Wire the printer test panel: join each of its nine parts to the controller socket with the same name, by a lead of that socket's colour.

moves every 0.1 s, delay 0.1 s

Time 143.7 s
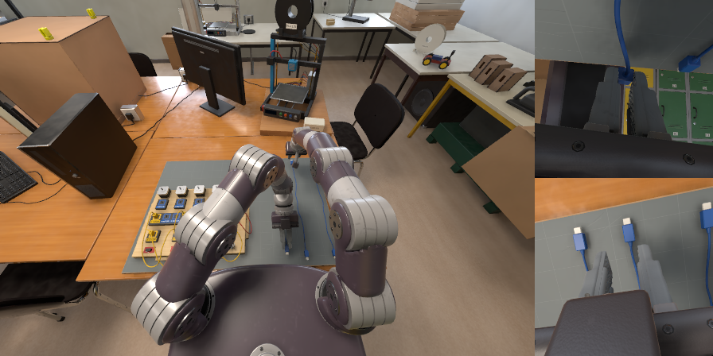C552 R533665416499591542600500503029e540587328 L520674307508573432599489500013e493571316

R469513509 L481486514511506488500
R474514508501499500500 L481488513510506489500
R481514506503499500500 L482489511510505489500
R489511504504500500500 L485491509509504490500
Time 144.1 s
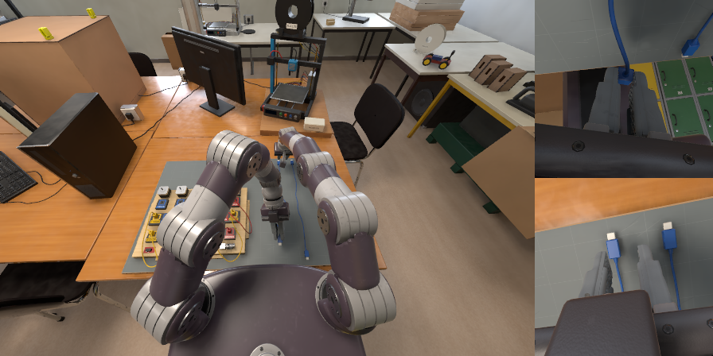C552 R521671420499591542600500504029e535596332 L513668313516581443596473488013e485561313

R495509501504500500500 L489493507506503493500
R498505499 L493496504503502496500
R500502499 L497498501
hold
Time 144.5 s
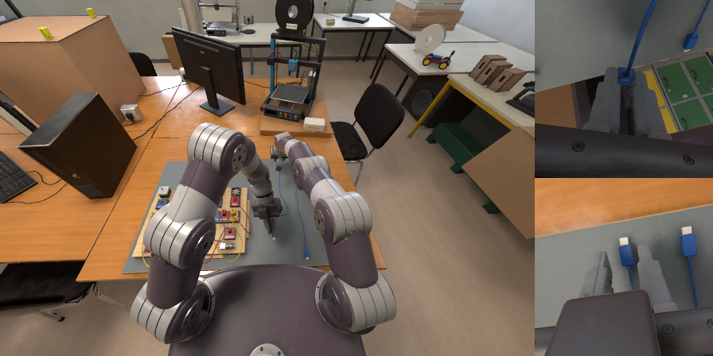C552 R519675421499589545600500504029e534598332 L509666316522583449592465483013e481559313

hold
L500499499
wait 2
R501499499
hold
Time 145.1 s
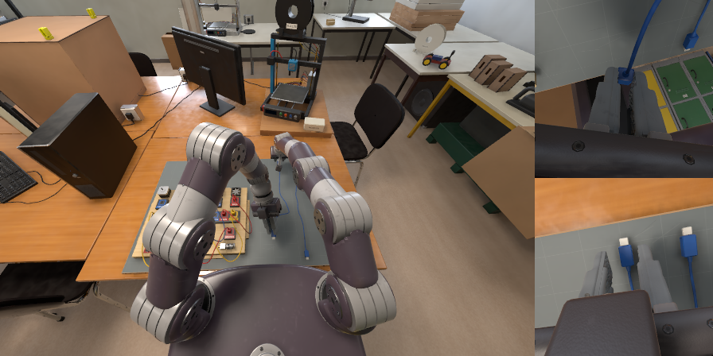C552 R520675421499589545600500504029e534598332 L509666316522583449592465483013e481559313

hold
hold
R500499499502500501500
R500500499505500501500
R500502499508501500500
